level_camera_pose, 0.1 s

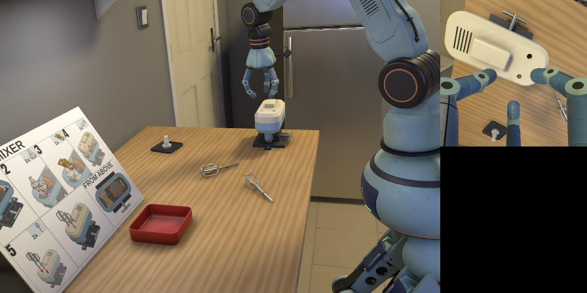R 118 360 1349, 5 100 5, -37 7 -93, 50, tips 0 -33 147, 29 16 146, -29 16 147. Base. Camera 550, -3 37 93, 100 7 0
R530590587505600505463507407050t500500500i500500500m500500500 B500500500

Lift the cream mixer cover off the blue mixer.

R534591597502600502470502405050
